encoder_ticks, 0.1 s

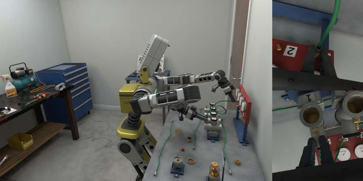R joints 107 8 -123 130 32 -102 135, 430 -46 127, 92 -8 -38, 9 100 0, 11. L joints 82 29 -65 74 60 -84 -146, 636 178 169, 49 -4 -87, 9 100 0, 11. Torso joints 339. Base. Camera 306 -1204 725, -25 91 -32, 97 24 -7
3264,2142,649,3524,2410,889,3584,11,2979,2383,1312,2892,2729,1092,385,11,339,0,0,2048

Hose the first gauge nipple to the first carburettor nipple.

3242,2145,640,3505,2413,920,3577,0,2982,2358,1311,2837,2713,1135,362,0,338,0,0,2048
